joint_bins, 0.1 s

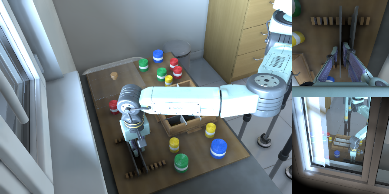R joints -42 98 96 73 80 87 -118, 842 60 45, 0 0 -100, 100 -5 0, 14. Torso joints 619. Base. Camera 950 540 781, -22 -68 -70, -93 37 -7

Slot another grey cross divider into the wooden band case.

128 128 128 127 128 128 129 0 128 128 128 128
